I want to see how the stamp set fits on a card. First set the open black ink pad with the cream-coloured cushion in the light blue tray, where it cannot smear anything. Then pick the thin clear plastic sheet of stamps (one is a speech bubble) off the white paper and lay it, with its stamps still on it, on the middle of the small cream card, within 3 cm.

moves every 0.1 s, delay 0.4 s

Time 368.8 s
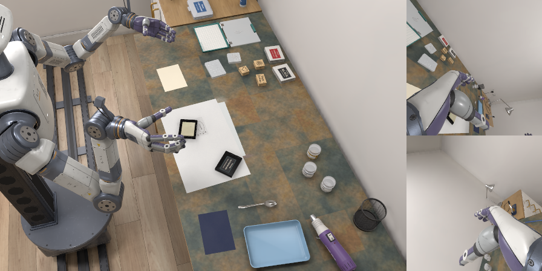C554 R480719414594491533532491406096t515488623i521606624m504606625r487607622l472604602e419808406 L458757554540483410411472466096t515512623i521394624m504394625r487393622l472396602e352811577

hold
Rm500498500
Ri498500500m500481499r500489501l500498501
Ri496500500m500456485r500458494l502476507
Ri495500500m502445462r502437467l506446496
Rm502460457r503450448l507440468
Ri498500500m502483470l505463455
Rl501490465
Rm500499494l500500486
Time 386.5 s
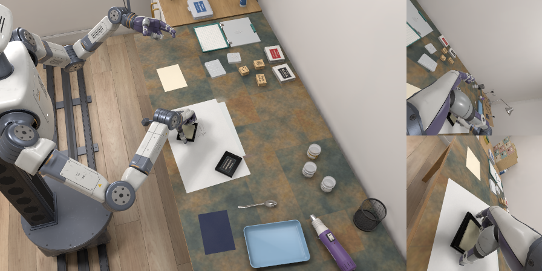C554 R484827490534594494516500599071t515488623i515604624m506543574r490540566l478539560e431790395 L458757554540483410411472466096t515512623i523394624m506394625r490460566l479461560e352811577

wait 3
Rt500510501i500492501
Ri500489501
Rt500509501i500495501
Rt500508502
Rt500515502i501488503m500500497r500500498l501501498
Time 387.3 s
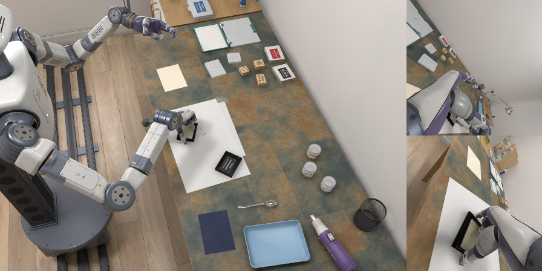C554 R484827490534594494516500599070t515488623i515604624m506543574r490540566l478539560e431790395 L458757554540483410411472466096t515512623i523394624m506394625r490460566l479461560e352811577

Rt500522501i501480503r500500497
Rt501522501i501479503m500500497r500500497l501501497
Rm500500497r500500497
Rm500500497r500500497l500500498
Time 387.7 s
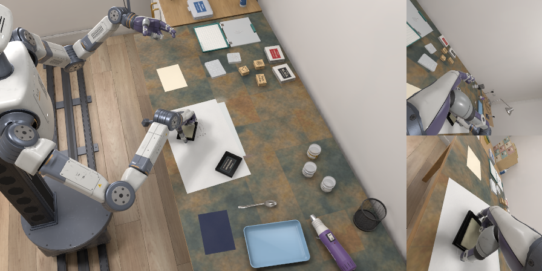C554 R484827490534594494516500599062t515495624i515601625m506543574r490540566l478539560e431790395 L458757554540483410411472466096t515512623i523394624m506394625r490460566l479461560e352811577

Rm500500497r500500497l500500498
Rm500500497r500500497l500500498
R500500500
R500494500m500500497r500501497l500501498
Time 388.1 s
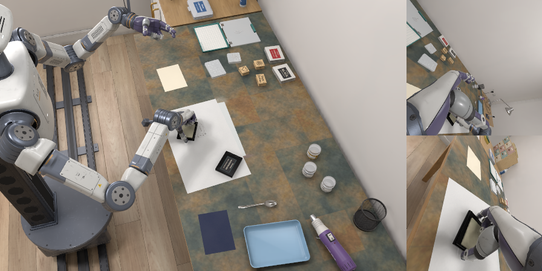C554 R484827490534594494516500599060t515497624i515600625m506543570r490540562l479540556e431790395 L458757554540483410411472466096t515512623i523394624m506394625r490460566l479461560e352811577

R500485500
R500471500
R500460500m500501498r500501499l500501498
R500456500
R500459500
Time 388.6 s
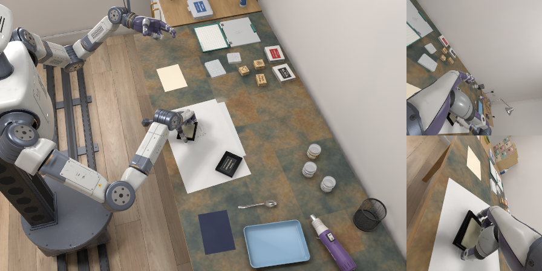C554 R484826490534594494516500599060t515497624i515600625m506543565r490541558l478541553e431789395 L458757554540483410411472466096t515512623i523394624m506394625r490460566l479461560e352811577

R500467500m500501499r499501499
R501473500
R500484500
hold
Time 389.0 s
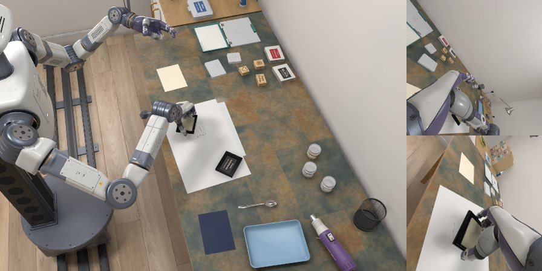C554 R484811490534594495516500599061t515497624i516600625m506544563r490542557l478542551e435783395 L458757554540483410411472466096t515512623i523394624m506394625r490460566l479461560e352811577

hold
hold
B500499500
B500492500
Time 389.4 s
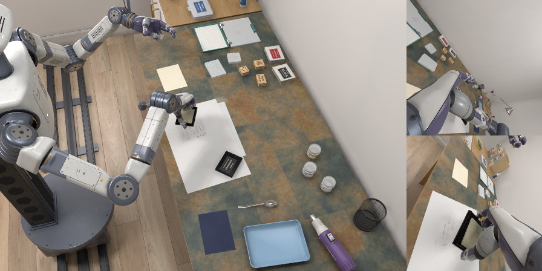C554 R484802490534594494516500599061t515497624i516600625m506545562r489542556l478542551e436780396 L458757554540483410411472466096t515512623i523394624m506394625r490460566l479461560e352811577

B500481500
B500468500
R501500497 B500457500
B500447500
B500440500
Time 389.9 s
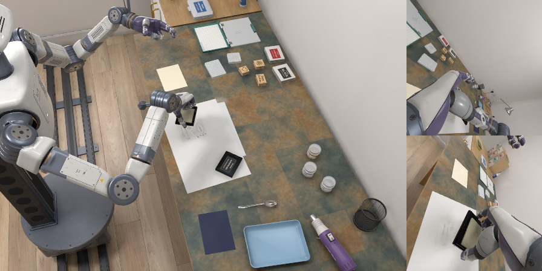C554 R484802489534594494516500599061t515497624i516600625m506545562r489542556l478542551e437780393 L458757553540482410410472466096t515512623i523394624m506394625r490460566l479461560e353811574

B500435500
B500432500
B500431500
B500434499
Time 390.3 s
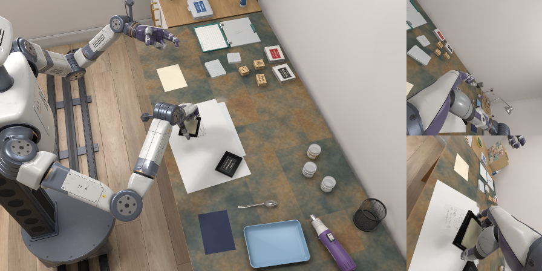C554 R489802470534594494516500599061t515497624i516600625m506545562r489542556l478542551e443780373 L463757534540482410411472466096t515512623i523394624m506394625r490460566l479461560e358811554

B500439499
B500445500
B500453500
B500463500
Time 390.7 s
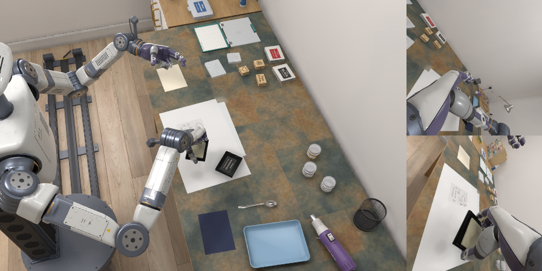C554 R497802443534594495516500599061t515497624i516600625m506545562r489542556l478542551e450780346 L470756506540483410411472466096t515512623i523394624m506394625r490460566l479461560e366811527

B500475500
B500488500
hold
hold
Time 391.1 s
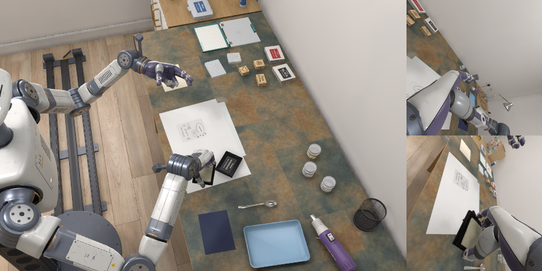C554 R502802421534594495516500599061t515497624i516600625m506545562r489542556l478542551e455780326 L476756485540483410410472466096t515512623i523394624m506394625r490460566l479461560e371811508

hold
R500500499500501500500
hold
hold
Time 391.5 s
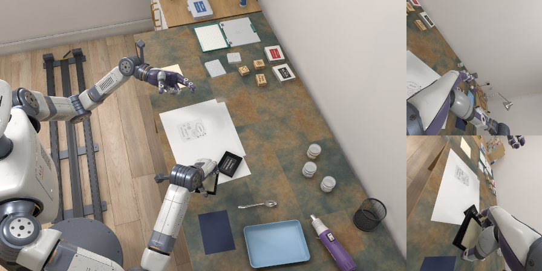C554 R503802417534594494516500599061t515497624i516600625m506545562r489542556l478542551e456780324 L477757481540483410410472466096t515512623i523394624m506394625r490460566l479461560e372811505

hold
R504500497 Lt500498501i500503501m500502500
R509501493 Lt500488501i500508501m500512500
R515501488500501500500 Lt500489501
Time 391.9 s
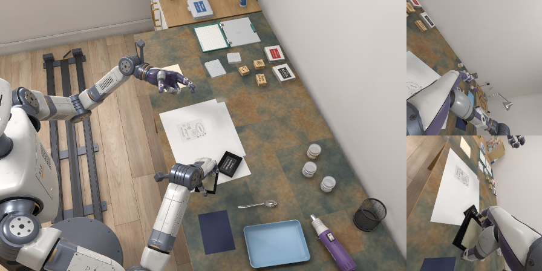C554 R503802417534594494517500598061t515497624i516600625m506545562r489542556l478542551e456780324 L477757481540483410410472466096t515512623i523394624m506394625r490460566l479461560e372811505

R518501486500502500500 L500501499501500500500t500494500i501505500m500505500
R521501483500506500500 L502504498505501498500t500498500i501504500m500502500
R523502483500510500500 L504509496511502497500t500495501m500503500l500500499
R523502483500513500500 L506514493518503494500t500499500i500502500m500502500l501500500
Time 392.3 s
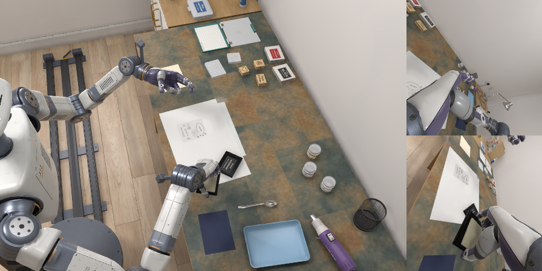C554 R506803415534594494517500598061t515497624i516600625m506545562r489542556l478542551e456780323 L477757481540483410410472466085t515502624i523402626m506404625r490460566l479461560e372811505

R522502484500514500500 L507518491523503493500
R521501484500515499500 L508521491526504491500
R521501484500515499500 L508523492528505491500
R522501484500515500500 L508525493528506491500
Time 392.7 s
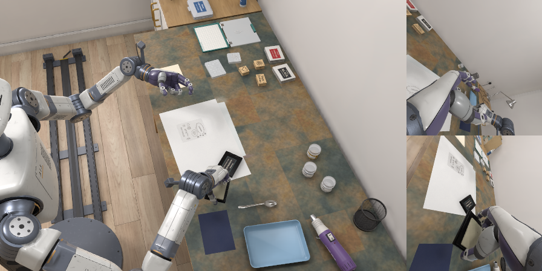C554 R515803408533594490529500596061t515497624i516600625m506545562r489542556l478542551e455779321 L478760479537493408409480465077t515499625i524406625m506407625r490460566l479461559e373810505

R522501484500514500500 L507525493528506491500
R522501484500514500500 L507526494528507491500
R521501484500515500500 L506526496528508491500
R521501484500515500500 L506526498528509491500
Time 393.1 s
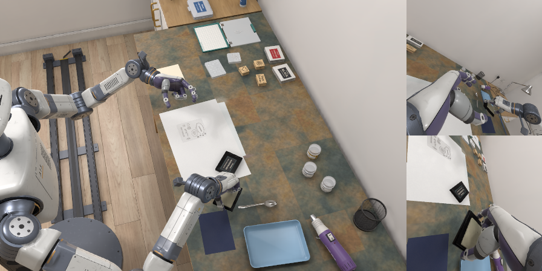C554 R523804401530594484547500588061t515497624i516600625m506545562r489542556l478542551e455779321 L481770476532522408405504468079t515500624i524406625m506406625r490460566l479461560e374808507

R521501484500515499500 L505527499527509490500
R522501484499514499500 L505527501527509490500
R522500484499514499500 L504527502527510490500
R522501484500515500500 L504526503527511491500
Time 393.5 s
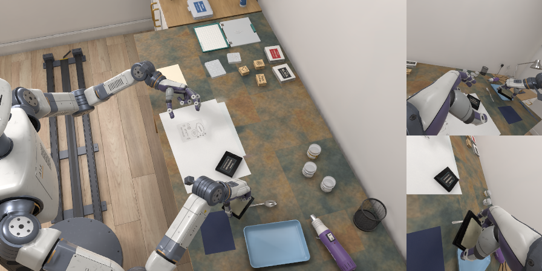C554 R531804395526594479564500577061t515497624i516600625m506545562r489542556l478542551e456778322 L484781474528551419405525484079t515500624i524406625m506406625r490460566l479461560e376806509

R521502484500515500500 L504526504527511491500
R521502484500514500500 L504525506526512491500
R522501483500514499500 L503525507526513491500
R521502484500514499500 L502525508526513492500
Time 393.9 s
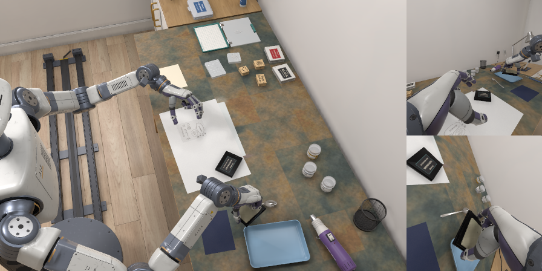C554 R539804388522594474577500563061t515497624i516600625m506545562r489542556l478542551e458777325 L485793476527574438409540509079t515500624i524406625m506406625r490460566l479461560e378804511

R521504484500515500500 L502524509526513491500
R521506484500515500500 L502524511525514492500
R521507485500515500500 L502523512525515492500
R520510486499514500500 L502521513525516492500
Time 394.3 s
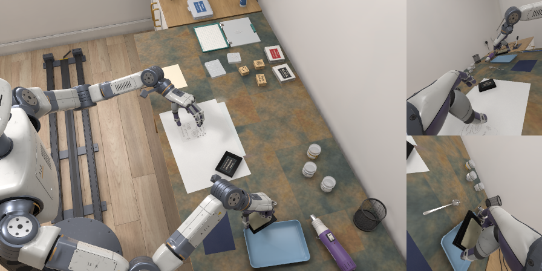C554 R548805382516594470588500547061t515497624i516600625m506545562r489542556l478542551e459775329 L487803479528588462418542538079t515500624i524406625m506406625r490460566l479461560e379802512

R518511487499513500500 L502518513525516492500
R515514489499512499500 L502518514524516493500
R512516491500510499500 L502517514522516494500
R508518494500507499500 L501516513519514495500
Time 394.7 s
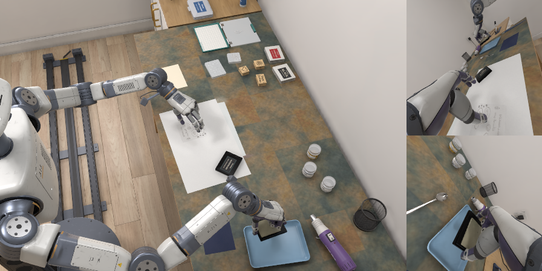C554 R555808375509594468596500529061t515497624i516600625m506545562r489542556l478542551e461773336 L488812485534593487433533566079t515500624i524406625m506406625r490460566l479461560e380799514

R506518496500504499500 L500515511516512495500
R503517497 L500513508512510496500
R502513499 L500510506509507498500
R500508500 L500506504505504499500
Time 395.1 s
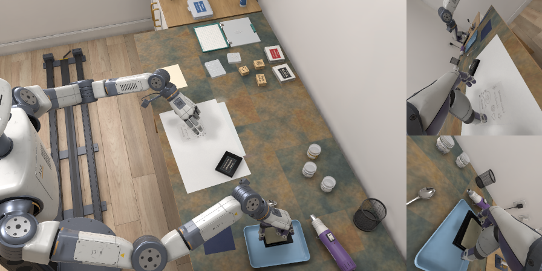C554 R560814372505594466599500515061t515497624i516600625m506545562r489542556l478542551e462772342 L489819491541591507451515586079t515500624i524406625m506406625r490460566l479461560e381797515

R500504500
hold
L500499499500500500500
hold
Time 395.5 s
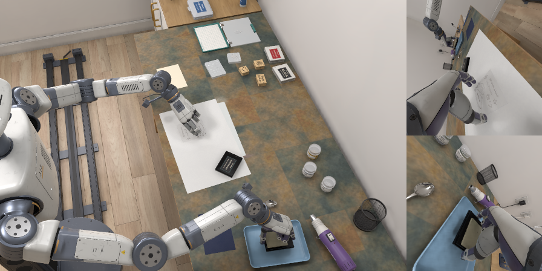C554 R561820371505594466599500514061t515497624i516600625m506545562r489542556l478542551e462773344 L489823494546588515461505592079t515500624i524406625m506406625r490460566l479461560e381796516

hold
L500500500
R500502500
R500504500
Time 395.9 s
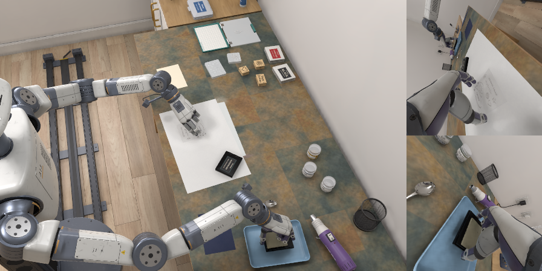C554 R561820371505594466599499514061t515497624i516600625m506545562r489542556l478542551e462773344 L489823494546587515461505592079t515500624i524406625m506406625r490460566l479461560e381796516

R500505501
R500505500
R500506500
R500506500
R500505501
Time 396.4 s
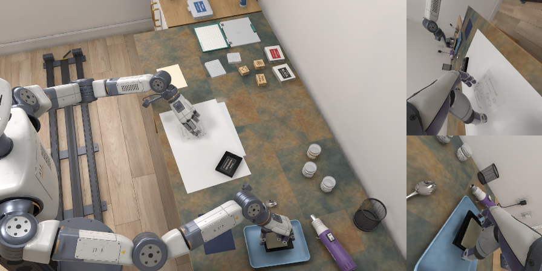C554 R561821371505594466599500514061t515497624i516600625m506545562r489542556l478542551e461773344 L489823494546587515461505592079t515500624i524406625m506406625r490460566l479461560e381796516

R500505500
R500505500
R500505500
R500504500
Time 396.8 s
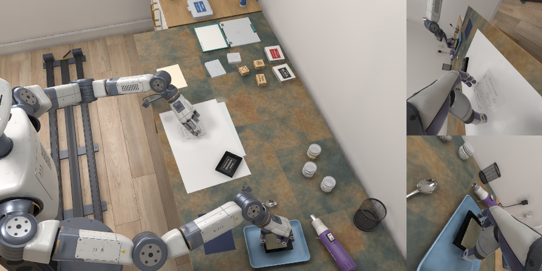C554 R561823371505594466599500514061t515497624i516600625m506545562r489542556l478542551e461774345 L489823494546587515461505592079t515500624i524406625m506406625r490460566l479461560e381796516

R500504500
R500503500
R500503501
R500503500
